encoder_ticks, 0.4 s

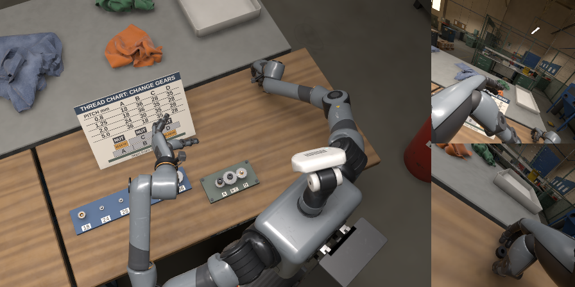R joints 39 55 -63 56 44 -32 59, 663 -501 876, 0 0 -100, 90 -43 0, 40, tips 17 18 123, 26 75 124, 6 75 124, -13 40 67. L joints 23 61 5 127 -102 58 -103, 485 84 1363, 15 -88 -45, -99 -15 -5, 96, tips 17 13 122, 29 -106 123, 6 -107 125, -18 -107 121. Torso joints 798. Base. Camera -66 464 2581, 32 -31 -89, -69 -73 0
2492,2676,1326,2684,2550,1684,2715,40,17,18,123,26,75,124,6,75,124,-13,40,67,2311,2743,2104,3495,884,2705,873,96,17,13,122,29,-106,123,6,-107,125,-18,-107,121,798,0,0,2048

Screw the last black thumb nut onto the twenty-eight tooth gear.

2490,2681,1328,2694,2547,1679,2719,31,17,23,123,26,71,124,6,70,124,-13,40,66,2311,2743,2104,3495,884,2705,872,96,17,13,122,29,-106,124,6,-107,125,-18,-107,121,798,0,0,2048
